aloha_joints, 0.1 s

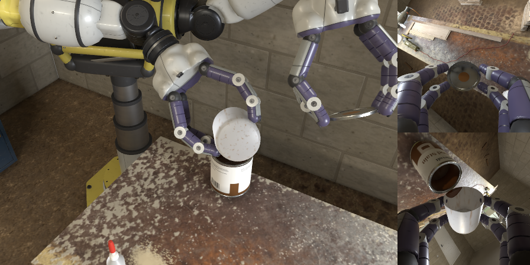R joints 116 -12 -93 85 -114 43 -162, 611 504 211, 44 73 -52, -39 68 62, 91, tips 30 -58 235, 29 58 235, -29 58 235, -29 -56 234. L joints 5 126 16 103 -78 75 -68, 661 728 338, 51 29 -81, 9 -95 -29, 84, tips 30 55 234, 29 -55 234, -29 -53 234, -29 55 234. Torso joints 400. Camera 1295 553 779, -75 -14 -64, -18 98 -1
[0.084, 2.198, 0.275, 1.803, -1.364, 1.302, -1.178, 0.42, 0.030, 0.055, 0.234, 0.029, -0.055, 0.234, -0.029, -0.053, 0.234, -0.029, 0.055, 0.234, 2.027, -0.212, -1.623, 1.490, -1.991, 0.749, -2.831, 0.45, 0.030, -0.058, 0.235, 0.029, 0.058, 0.235, -0.029, 0.058, 0.235, -0.029, -0.056, 0.234, 0.400]

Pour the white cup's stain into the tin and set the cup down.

[0.084, 2.199, 0.275, 1.804, -1.365, 1.302, -1.177, 0.34, 0.029, 0.046, 0.233, 0.031, -0.040, 0.231, -0.027, -0.041, 0.232, -0.027, 0.041, 0.232, 2.047, -0.201, -1.665, 1.591, -2.237, 0.743, -2.742, 0.38, 0.030, -0.049, 0.234, 0.029, 0.044, 0.233, -0.029, 0.044, 0.233, -0.029, -0.043, 0.233, 0.400]
